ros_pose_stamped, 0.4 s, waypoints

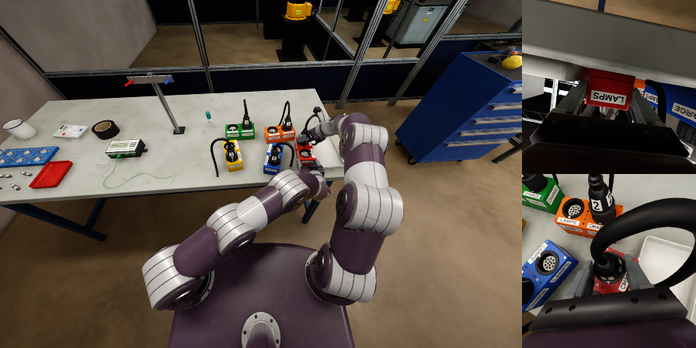R 662 -234 92, 53 36 -77, 56 -83 0, 54. L 549 -240 36, 94 -2 -34, 1 100 -2, 75. Camera 14 -3 693, 58 -1 -81, -2 -100 0
right_pose: {position: {x: 0.6619, y: -0.2336, z: 0.0925}, orientation: {x: -0.900, y: -0.277, z: -0.323, w: 0.098}}
right_gripper: {position: 0.0537}
left_pose: {position: {x: 0.5487, y: -0.2395, z: 0.0363}, orientation: {x: -0.002, y: 0.818, z: -0.012, w: 0.575}}
left_gripper: {position: 0.0749}

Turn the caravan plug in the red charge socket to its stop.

right_pose: {position: {x: 0.6626, y: -0.2342, z: 0.0894}, orientation: {x: -0.940, y: -0.085, z: -0.327, w: 0.035}}
right_gripper: {position: 0.0438}
left_pose: {position: {x: 0.5486, y: -0.2396, z: 0.0362}, orientation: {x: -0.005, y: 0.819, z: -0.010, w: 0.574}}
left_gripper: {position: 0.0653}
